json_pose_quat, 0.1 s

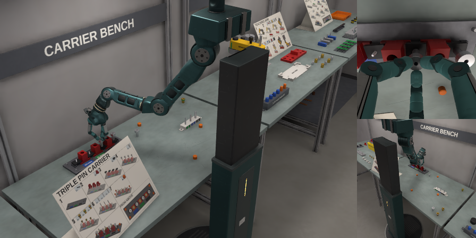R 525 266 88, -1 -1 -100, -46 -89 1, 14, tips 0 -15 152, 13 8 153, -13 8 153. Base. Camera -882 1165 1174, 59 -62 -52, -73 -69 -1
{"arm": {"position": [0.525, 0.266, 0.088], "rotation": [0.005, 0.972, -0.236, -0.003], "gripper": 0.014, "thumb": [0.000, -0.015, 0.152], "index": [0.013, 0.008, 0.153], "middle": [-0.013, 0.008, 0.153]}, "base": [0.000, 0.000, 0.000]}

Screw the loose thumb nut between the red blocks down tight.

{"arm": {"position": [0.527, 0.267, 0.088], "rotation": [0.001, 1.000, 0.006, -0.001], "gripper": 0.013, "thumb": [0.000, -0.015, 0.153], "index": [0.013, 0.007, 0.153]}}
